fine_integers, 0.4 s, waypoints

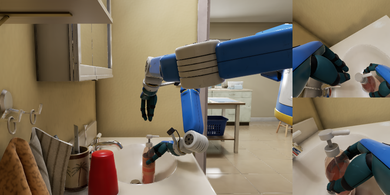R 578 -188 2, 81 12 -57, 14 -99 0, 64, tips 14 9 126, 20 87 127, 3 88 125. L 578 -184 174, -1 1 -100, -51 86 1, 4, tips 15 -36 125, 21 -54 126, 4 -57 126. Camera 450 720 349, 15 -98 -10, -99 -15 0
57837,-18818,223,-27197,-1949,-14174,6373,1374,892,12551,2016,8698,12693,344,8832,12471,57760,-18373,17370,8319,-30252,-155,417,1545,-3626,12454,2099,-5355,12612,429,-5730,12561

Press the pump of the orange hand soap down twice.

57785,-18776,363,-27206,-1962,-14178,4877,1774,4392,11951,2057,6640,12532,411,7187,12211,57992,-18923,16883,8222,-30330,5,0,1591,-4701,12272,2046,-4655,12426,429,-4957,12470
